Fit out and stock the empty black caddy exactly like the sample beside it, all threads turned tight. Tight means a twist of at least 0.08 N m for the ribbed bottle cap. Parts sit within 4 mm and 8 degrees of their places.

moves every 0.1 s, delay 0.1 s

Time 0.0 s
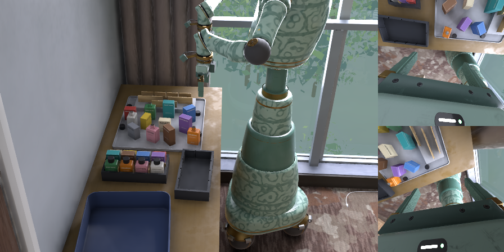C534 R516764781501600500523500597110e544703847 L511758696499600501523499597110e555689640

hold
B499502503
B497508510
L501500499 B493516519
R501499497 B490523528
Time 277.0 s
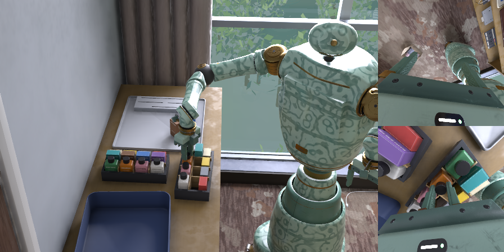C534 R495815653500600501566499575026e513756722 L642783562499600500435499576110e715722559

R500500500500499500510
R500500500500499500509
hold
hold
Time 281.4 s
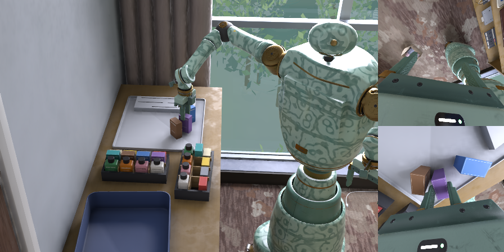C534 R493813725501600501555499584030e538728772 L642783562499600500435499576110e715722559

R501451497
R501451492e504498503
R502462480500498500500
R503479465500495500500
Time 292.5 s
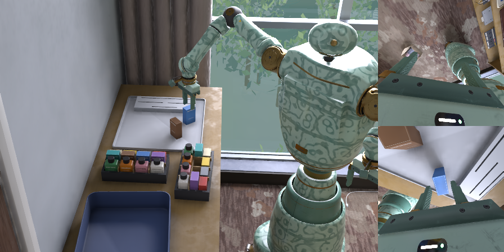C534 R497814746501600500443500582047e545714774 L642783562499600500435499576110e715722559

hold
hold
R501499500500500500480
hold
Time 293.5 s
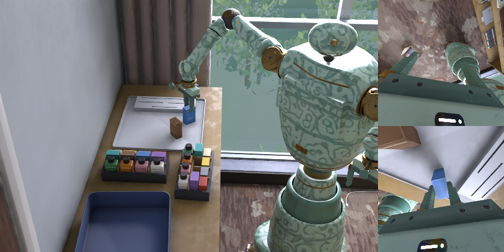C534 R497816745501600501443500582030e544715774 L642783562499600500435499576110e715722559

R500476500
R500462501
R501452499
R501450493
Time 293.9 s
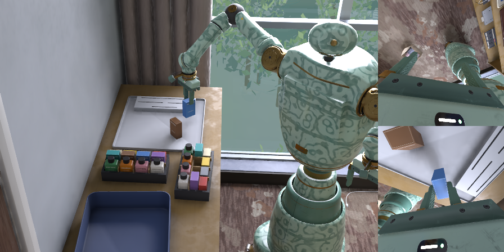C534 R497803746500600501443500582030e548709775 L642783562499600500435500576110e715722559

R501456485
R502472469499498500500
R503488454500495500500e485506494
R504497446500490499500
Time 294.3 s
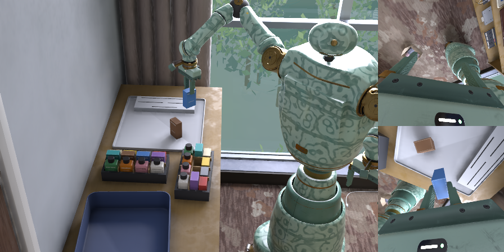C534 R498787735500600500441500581030e552701773 L642783562499600500435500576110e714722559

R504500445500486499500
R504500444500485500500
R504500446499485500500
R504500457499488500500e473559491
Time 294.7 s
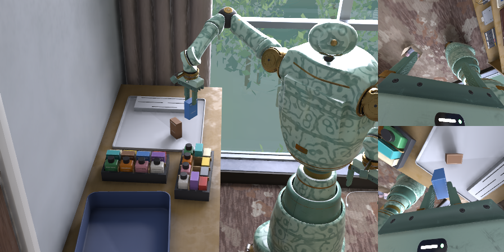C534 R499787711501600502426500567030e539711769 L642783562499600500435500576110e715722559

R503500470499492500500e480583491
R501500476499493500500e484584482
R500499474499493501500e485560474
R502499465500490501500e481538465
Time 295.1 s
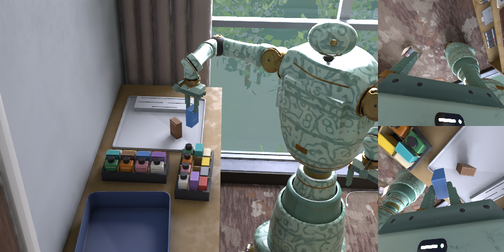C534 R500788698502600500418501557030e530742764 L642783562499600500436500576110e714722559

R503500453500487500500e477528455
R503499446500485500500e476517449
R504499444500484501500e477505448
R505499445500484500500e480498451
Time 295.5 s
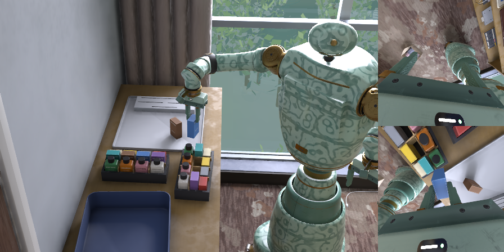C534 R501788674501600501407500537030e518755740 L642783562499600500435500576110e714722559

R505499444499484500500e484497450
R504500445499485500500e489497450
R504500446499488500500
R504505450499492500500
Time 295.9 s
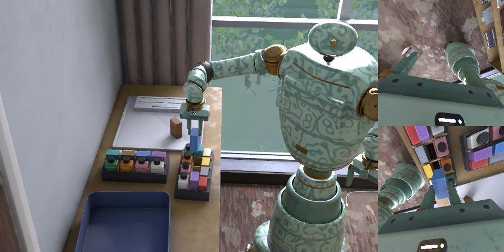C534 R502788649501600501401501515030e512754717 L642783562499600500435500576110e715722559

R504514456
R502521469499499500500
R501526486
R500520497
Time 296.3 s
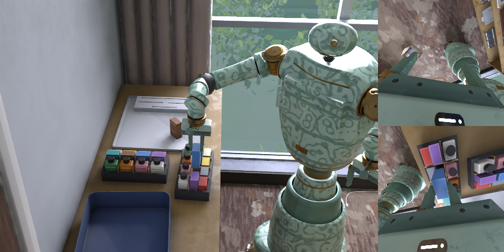C534 R503794636501600502401501511030e513758704 L642783562499600500435499576110e714722559

R499509501
R500502501
hold
hold
hold
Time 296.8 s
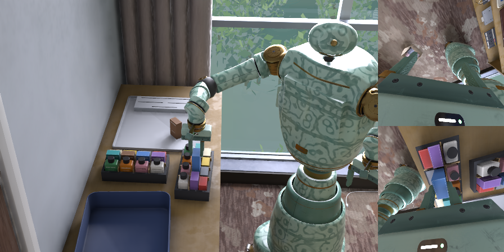C534 R503798635501600501401501512030e514762704 L642783562499600500435499576110e715722559

R500505501e503507499
R500510501
R501511500
R501509500
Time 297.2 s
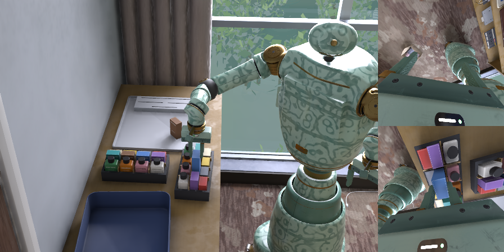C534 R503802635501600501401501512030e516765704 L642783562499600500435499576110e715722559

R501505500
hold
hold
hold
R500505501
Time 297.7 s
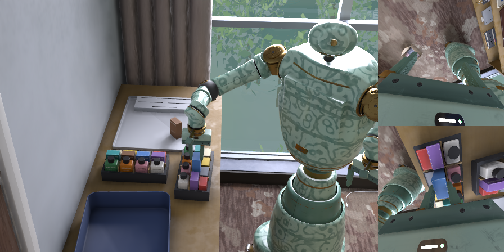C534 R503803635501600501401501512030e516766704 L642783562499600500435499576110e715722559

R500511501
R500517500
R500520500
R500520500
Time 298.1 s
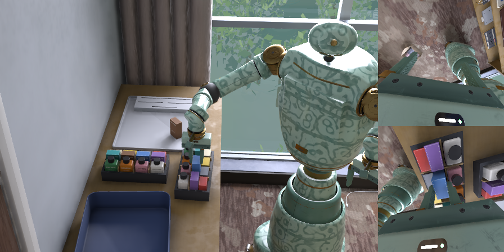C534 R503810635501600501401501512030e518770704 L642783562499600500435499576110e715722559

R500518500
R500513500e506511499
R500507501
hold
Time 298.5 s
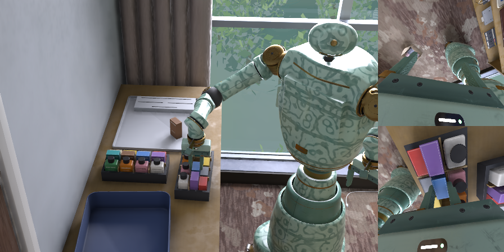C534 R503816635501600500401501512030e520774703 L642783562499600500435499576110e715722559

R500502501
hold
hold
R500500500
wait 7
R500500500500500500504
hold
hold
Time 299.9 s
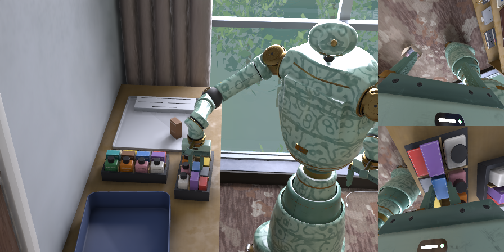C534 R503816635501600501401501512034e521774703 L642783562499600500435499576110e715722559

hold
R500497501
R500488501
R499480504
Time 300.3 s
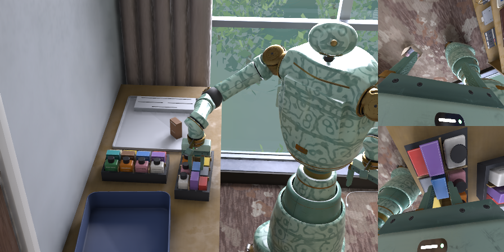C534 R503815635501600501401501512034e521774703 L642783562499600500435499576110e715722559

R496477515
R493480528501499500513
R489489541500495500500
R487497550500490500500e501499545
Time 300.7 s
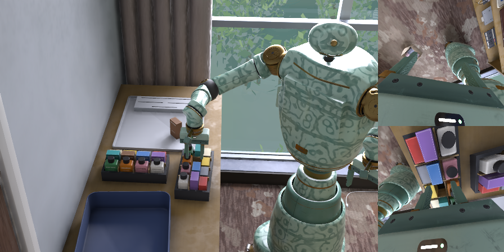C534 R501806644501600501401500510047e517768710 L642783562499600500435499576110e715722559

R486500553500487500500e506501546
R486500552500485500500e508498545
R486500553501484500500e509495544
R486500554501484500500e511493544
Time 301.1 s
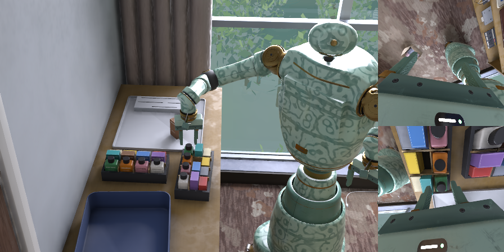C534 R495806667500600500401500489047e519768730 L642783562499600500435499576110e715722559

R486500553500484500500e513491541
R485500554500484500500e515489540
R486500553501484500500e515486537
R486500553501484500500e516483535
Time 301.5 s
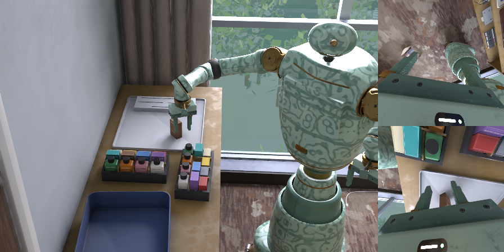C534 R488806693500600500407500463047e527762753 L642783562499600500435499576110e715722559

R486500553501485500500e517482532
R487500549500487500500e516485526
R490500540500491500500e513491519
R493500528501496500500
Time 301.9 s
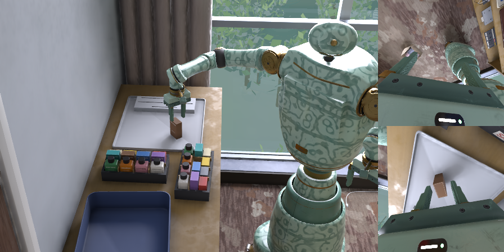C534 R483806714500600499416500446047e534756764 L642783562499600500435499576110e715722559

R496500515
hold
hold
R501502500
R501511499500499500500
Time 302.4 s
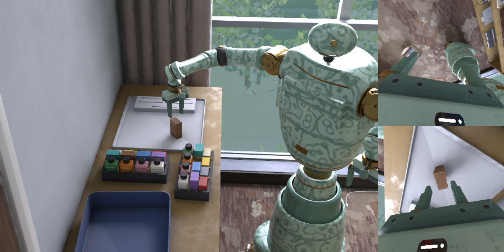C534 R482806717500600500416501445047e535756766 L642783562499600500435499576110e715722559

R501521498
R500524498
R500522499
R501513499500500500500
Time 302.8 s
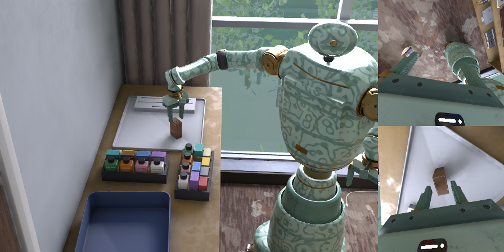C534 R482813717501600500417501444047e536761764 L642783562499600500435499576110e715722559

hold
hold
R500499501500500500480
hold
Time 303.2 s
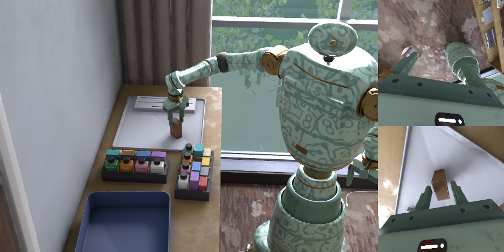C534 R482817717501600500417501444047e537763764 L642783562499600500435499576110e715722559

R500500500
hold
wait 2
R500498500
R500490500
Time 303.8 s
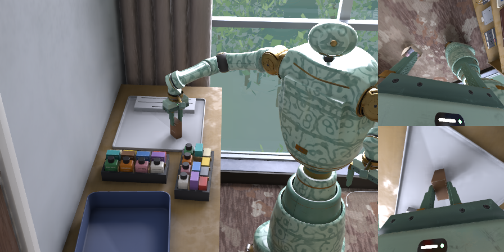C534 R482817717501600501417501444030e537763763 L642783562499600500435499576110e715722559

R500479500e497488503
R500465500e495478505
R501455500
R502452497
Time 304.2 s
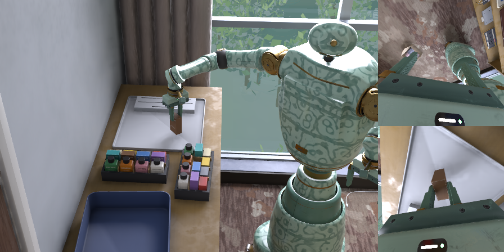C534 R482805717500600500417501444030e534753766 L642783562499600500435499576110e715722559

R503455492
R506469485500502500500e492452500
R509485479499503500500e492436495
R509491475499504500500e491439487
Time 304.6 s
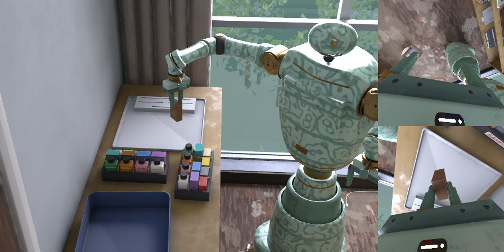C534 R484789712500600501416501446030e531730766 L642783562499600500435500576110e714723559

R511495467500509500500e488451477
R514499460500514500500
R516500457499517500500
R516500457499518500500
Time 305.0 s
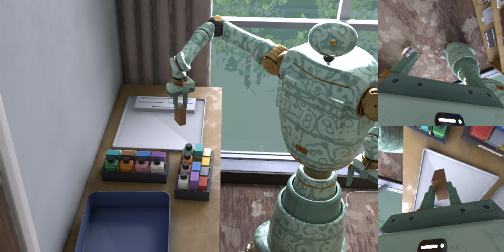C534 R489788697500600502408501460030e525711753 L642783562499600500435500576110e714722559

R516500458499518499500
R516500457499518500500
R515500457499518500500
R516500457499518500500
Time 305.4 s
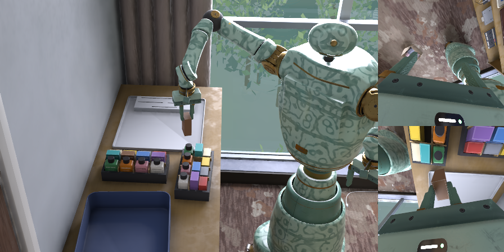C534 R496788678501600502401501486030e521699734 L642783562499600500435500576110e714722559

R516499457499517500500e495490460
R516500456499515500500e492502466
R514508460499510500500e489514470
R512517466e488521474
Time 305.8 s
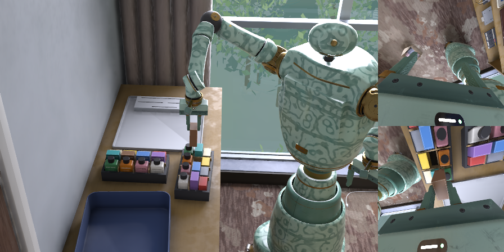C534 R503788659501600502401501510030e517699718 L642783562499600500435500576110e714722559

R507522477e490520481
R503522490
R500515498
hold
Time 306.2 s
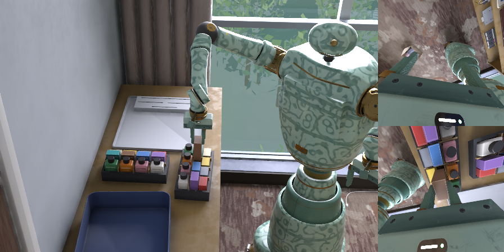C534 R505797651501600502401501512030e514704712 L642783562499600500435499576110e715722559

hold
hold
R500505500
R500510500499501500500
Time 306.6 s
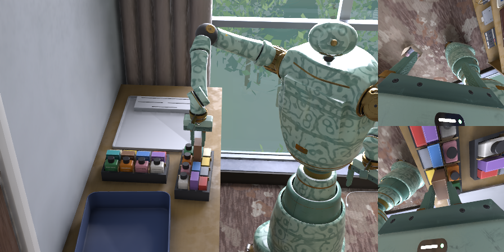C534 R505798651501600501401501512030e514705712 L642783562499600500435499576110e715722559

R500511499
R501509500500500500500
R502506500
R501502500
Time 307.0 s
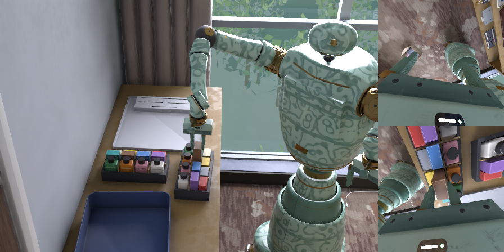C534 R505803651501600501401501512030e513708710 L642783562499600500435499576110e715722559

hold
hold
R499505501
R499511501
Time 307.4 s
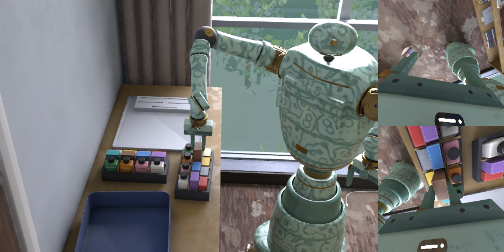C534 R505804651501600500401501512030e513708710 L642783562499600500435499576110e715722559

R500516501
R500520500
R499520500
R499517500
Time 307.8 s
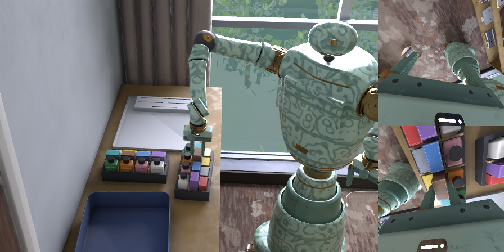C534 R505811651501600501401501512030e512712708 L642783562499600500435499576110e715722559

R500512500
R500507500
hold
R501500501
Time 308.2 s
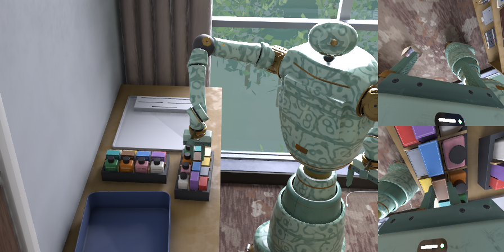C534 R505816651501600501401501512030e511715706 L642783562499600500435499576110e715722559

hold
hold
R500500500500500500504
hold
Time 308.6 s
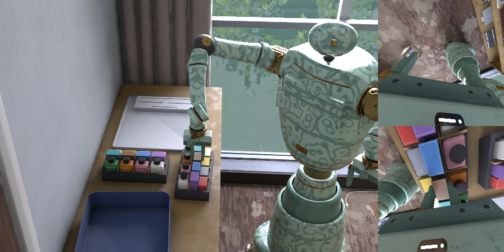C534 R505816651501600501401501512030e511715706 L642783562499600500435499576110e715722559

hold
hold
R500498500
R500491500
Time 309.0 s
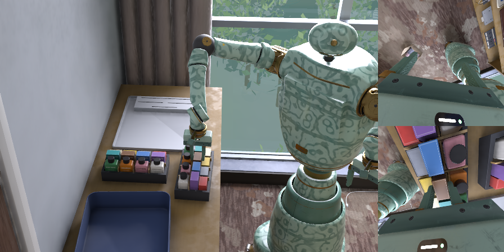C534 R505816651501600501401501512034e511715706 L642783562499600500435499576110e715722559

R500482500
R502470500
R506462500e506480511
R517464500e507480510
